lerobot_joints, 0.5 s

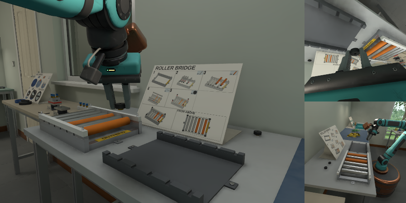R joints -2 -35 124 11 62 -22, 415 48 167, 49 18 -86, -36 93 -1, 25. Camera 14 -207 248, 91 39 -16, 39 -92 -1
{"j1.pos": -2.0, "j2.pos": -34.7, "j3.pos": 123.6, "j4.pos": 10.5, "j5.pos": 61.6, "j6.pos": -21.6, "grip.pos": 23}

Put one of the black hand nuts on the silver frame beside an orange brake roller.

{"j1.pos": -22.9, "j2.pos": -28.3, "j3.pos": 122.6, "j4.pos": 2.6, "j5.pos": 54.2, "j6.pos": -4.5, "grip.pos": 0}
